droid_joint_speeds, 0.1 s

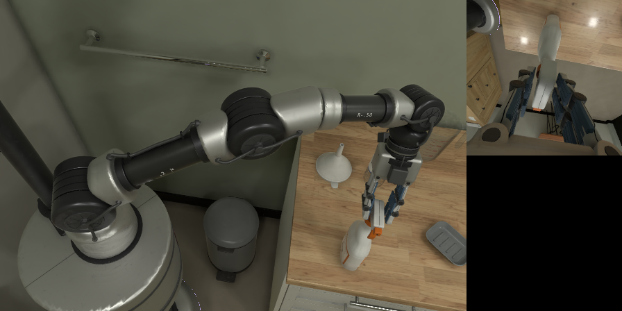R joints 30 62 40 -20 88 117, 521 -381 260, -30 -22 -93, 58 -82 0, 38. Torso joints 221. Camera 0 -473 1069, 38 43 -82, 75 -66 0

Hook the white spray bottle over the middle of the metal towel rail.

[0.00, 0.00, 0.00, 0.00, 0.00, 0.00, 0.89, 0.000]
